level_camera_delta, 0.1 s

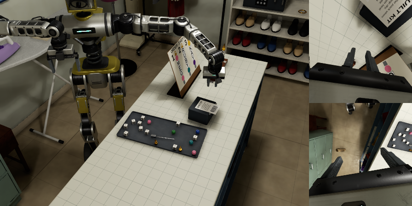R -451 781 1200, 0 100 0, 100 0 6, 110. L 278 977 1311, 3 96 27, -99 0 11, 30. Base. Camera 1113, -2 64 77, 100 4 0

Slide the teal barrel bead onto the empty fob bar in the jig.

R500500500 L490497444490484500500 B500500500
